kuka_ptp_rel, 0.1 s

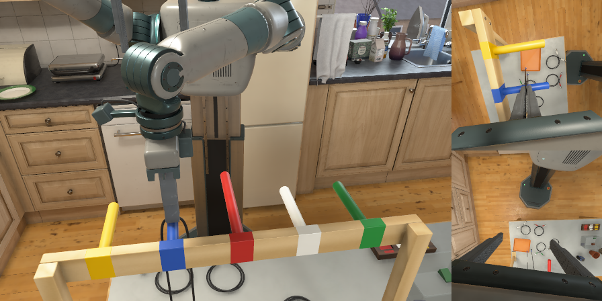R joints 128 30 -86 111 -51 98 -94, 432 -96 1446, 0 0 -100, 0 100 0, 128. L joints 108 -6 -120 38 -54 86 -43, 770 -16 1242, 0 0 -100, -99 -17 0, 4. Torso joints 881. Camera 1237 106 1657, -85 -4 -52, -4 100 -1

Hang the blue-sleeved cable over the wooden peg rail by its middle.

L: PTP_REL {A1 -0.14, A2 -0.30, A3 -0.06, A4 -0.66, A5 0.07, A6 0.28, A7 0.23}
L: GRIP(28.1)
